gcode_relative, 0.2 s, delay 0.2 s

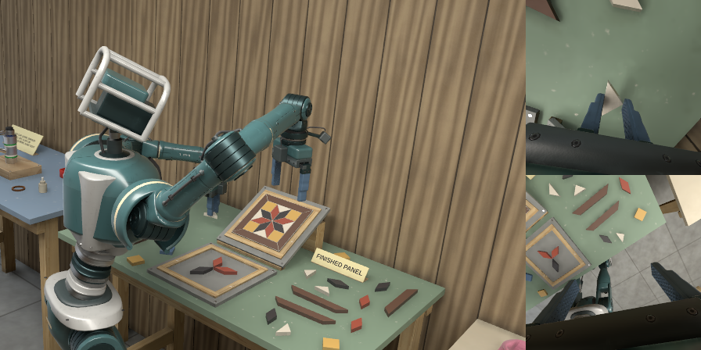R 382 -292 401, 0 0 -100, 0 -100 0, 110. L 519 370 62, 0 0 -100, 85 52 0, 28. Base. Camera -456 -1486 923, 51 80 -32, 86 -51 8

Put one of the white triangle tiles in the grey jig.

T2 G91 G1 X-23.5 Y-35.7 Z0.6 A0.1 B0.2 C-13.4 S25.9
